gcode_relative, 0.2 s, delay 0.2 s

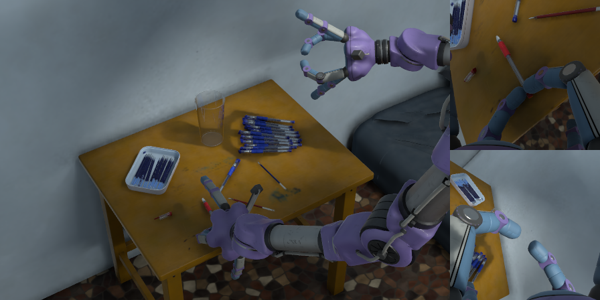R 604 -303 325, 90 40 -16, 42 -88 20, 22, tips 0 -21 163, 146 0 157, 0 21 163, -146 0 157. L 636 44 13, 61 -42 -67, -56 -83 1, 2, tips 0 11 162, 124 0 173, 1 -11 163, -124 0 173. Camera -64 1067 1420, 41 -61 -68, -85 -53 -3

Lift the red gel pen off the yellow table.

T1 G91 G1 X0.0 Y0.0 Z0.0 A0.0 B0.0 C0.0 S22.0
T2 G91 G1 X0.1 Y-0.4 Z14.7 A-0.8 B0.2 C-0.8 S0.0
T2 M100 (index) -1.3 0.0 0.6
T2 M100 (middle) 0.0 1.1 -0.9
T2 M100 (ring) 1.3 0.0 0.6
